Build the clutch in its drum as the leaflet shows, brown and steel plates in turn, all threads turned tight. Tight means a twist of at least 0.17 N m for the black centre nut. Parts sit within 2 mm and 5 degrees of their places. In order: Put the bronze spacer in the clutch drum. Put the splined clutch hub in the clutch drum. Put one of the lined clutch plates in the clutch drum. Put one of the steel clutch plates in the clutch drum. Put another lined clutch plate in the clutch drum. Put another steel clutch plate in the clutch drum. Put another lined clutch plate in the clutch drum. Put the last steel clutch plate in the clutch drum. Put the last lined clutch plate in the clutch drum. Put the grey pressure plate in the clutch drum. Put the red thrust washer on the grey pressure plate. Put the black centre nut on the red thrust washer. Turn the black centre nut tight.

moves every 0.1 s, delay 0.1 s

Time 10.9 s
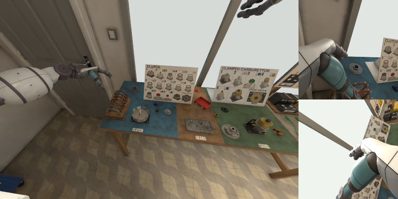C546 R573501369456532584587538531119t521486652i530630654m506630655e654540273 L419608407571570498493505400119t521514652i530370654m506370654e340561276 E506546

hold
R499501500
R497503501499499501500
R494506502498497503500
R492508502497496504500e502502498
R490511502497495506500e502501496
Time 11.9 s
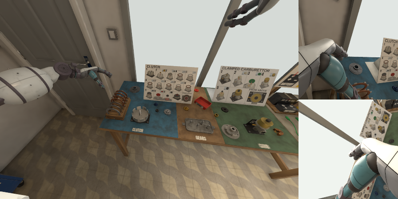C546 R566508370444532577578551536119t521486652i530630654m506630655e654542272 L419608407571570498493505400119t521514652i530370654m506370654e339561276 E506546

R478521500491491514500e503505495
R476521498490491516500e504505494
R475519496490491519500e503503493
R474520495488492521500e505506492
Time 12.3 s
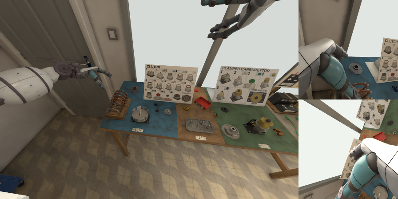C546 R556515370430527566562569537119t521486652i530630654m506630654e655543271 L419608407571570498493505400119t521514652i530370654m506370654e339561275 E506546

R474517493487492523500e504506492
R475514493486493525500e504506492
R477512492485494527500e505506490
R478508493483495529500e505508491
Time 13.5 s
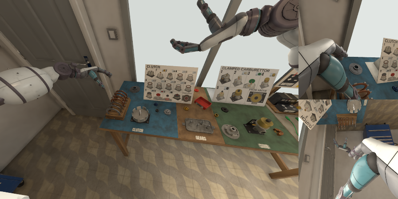C546 R537519368430468564443578476119t521486652i530630654m506630654e660551260 L419608407571570498493505400119t521514652i530370654m506370654e339561275 E506546

R530503530473513536500e504507488
R536510533472514535500e504507488
R542517535471516535500e504508488
R547524535471517534500e504507488
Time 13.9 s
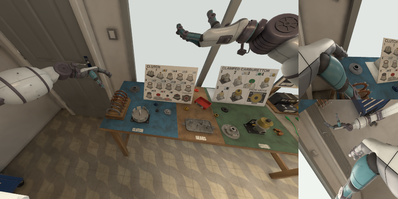C546 R549520381460470587410528468119t521486652i530630654m506630654e662553255 L419608407571570498493505400119t521514652i530370654m506370654e339561276 E506546

R550534534471518533500e504507488
R553541532471520531500
R554550527470520529500
R554556522470521528500
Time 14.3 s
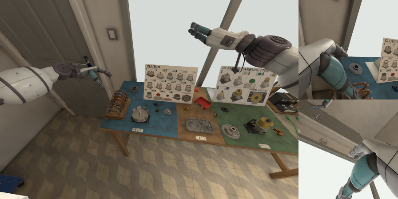C546 R571533395492499600404473492119t521486652i530630654m506630654e664554250 L418608407571570498493505400119t521514652i530370654m506370654e339560275 E506546

R553562515471521527500
R550565508472522525500
R548568502472521523500
R544568495472521522500e502503490
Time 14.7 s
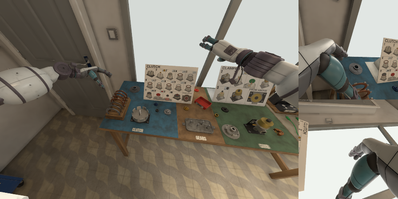C546 R593560402513541590424445535119t521486652i530630654m506630654e665556246 L418608407571570498493505400119t521514652i530370654m506370654e339560275 E506546

R540568489473520520500
R536566483474520518500
R532563479475519516500
R528557475477518514500
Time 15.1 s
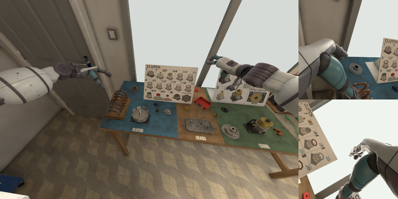C546 R610590397517576563457448574119t521486652i530630654m506630654e666558242 L418608407571570498493505400119t521514652i530370654m506370654e339561276 E506546

R523552473478516513500
R520548472480515512500
R517541472481514510500
R514537473483513508500
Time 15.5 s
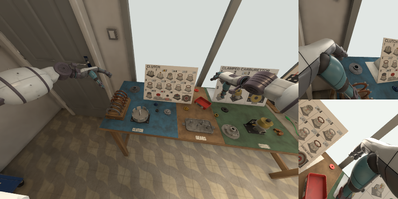C546 R620613385512594533485469594119t521486652i530630654m506630654e666558238 L419608407571570498493505400119t521514652i530370654m506370654e339561275 E506546

R511530475485511507500
R509526477487509506500
R507520480489507505500
R504517484491506504500
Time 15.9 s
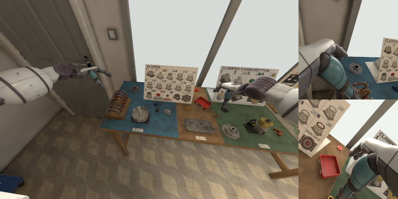C546 R625626373504599511504489599119t521486652i530630654m506630654e667559236 L419608407571570498493505400119t521514652i530370654m506370654e339561275 E506546

R503512488493505503500
R502507492496503502500
R501503497498501501500
hold
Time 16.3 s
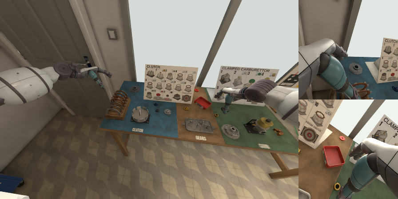C546 R626632367500600501511499599119t521486652i530630654m506630654e667559235 L419608407571570498493505400119t521514652i530370654m506370654e339561275 E506546

hold
hold
R505499499t500503501i500497501m500496500
R509500498t500506501i500493501m500493500
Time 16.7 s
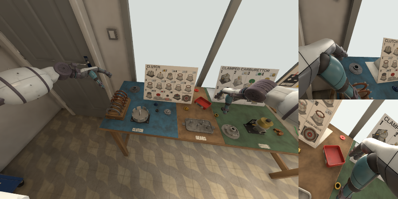C546 R627632367500600500511500599119t521486652i530630654m506630654e667559235 L419608407571570498493505400119t521514652i530370654m506370654e339561275 E506546

R509504498t500510501i500490501m500490500
R504510499500500499500t500510500i500490500m500490500
R501513500t500510500i500491500m500490500
R500514501t500510500i500491500m500489500
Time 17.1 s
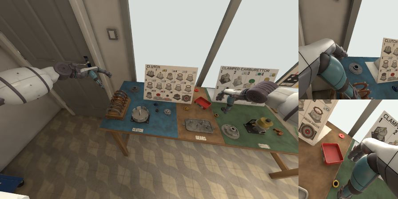C546 R629634367500600500511500599099t522498653i530617655m506618654e667559234 L418608407571570498493505400119t521514652i530370654m506370654e339561276 E506546

R500514500t500511500i500490500m500489500e500501501
R500512500t500511500i500489500m500489500e500500502
R500506500t500511500i500489500m500489500
R500502500t500511500i500490500m500489500
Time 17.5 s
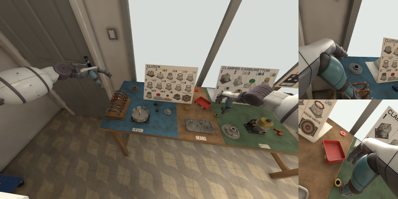C546 R629639367501600500511500599072t522511653i530604655m506604654e667559235 L419608407571570498493505400119t521514652i530370654m506370654e339560275 E506546

Rt500510500i500490500m500489500
Rt500509500i500494500m500494500
Rt500508500i500494500m500495500
Rt500502500i500495500m500496500
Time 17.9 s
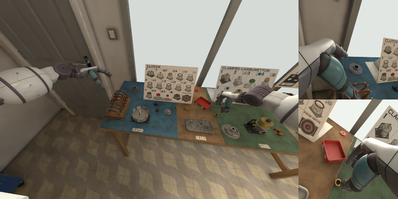C546 R629639367501600500511500599049t522523653i530593655m506593654e667560235 L419608407571570498493505400119t521514652i530370654m506370654e339560275 E506546

Rt500503500
R500501499t500504499i500496499
R500512495t500501500i500499500
R501525489i500501500
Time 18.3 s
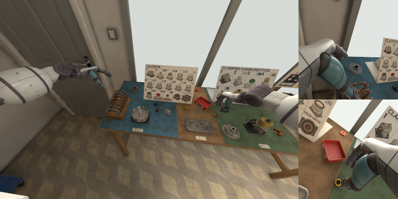C546 R629640366501600500511500599040t522528653i530587654m506589654e667560235 L419608407571570498493505400119t521514652i530370654m506370654e339560275 E506546

R501531488
R501528491
R500523495
R500518498
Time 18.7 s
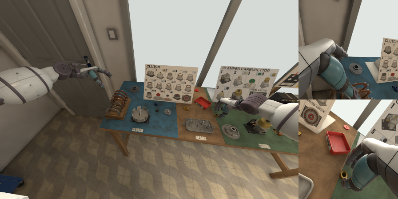C546 R629651362500600500511500599041t521527653i530589655m506589654e667562233 L418608407571570498493505400119t521514652i530370654m506370654e339560275 E506546

R500511499
hold
hold
hold
R500501500
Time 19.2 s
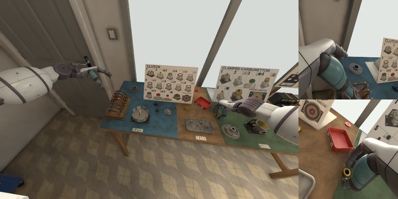C546 R630655362501600500511500599041t521527653i530589655m506589654e667564234 L418608407571570498493505400119t521514652i530370654m506370654e339560275 E506546

R500503501
R500505501
R500505500
R500505499
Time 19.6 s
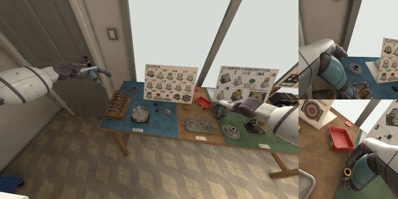C546 R630657362501600500511500599041t521527653i530589655m506589654e666564234 L418608407571570498493505400119t521514652i530370654m506370654e339560275 E506546

R500505500
R500505500
R500500500t500501500
hold
